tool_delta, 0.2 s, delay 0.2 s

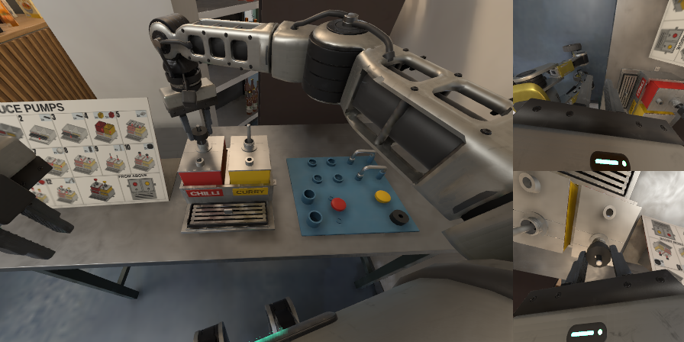R -149 304 404, 0 100 0, -85 0 -53, 41. L -261 234 93, 0 100 0, 10 0 100, 22. Base. Head -17 49. Camera 1265, 0 75 66, 100 0 0

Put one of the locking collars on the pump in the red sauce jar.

R500500524500500500490
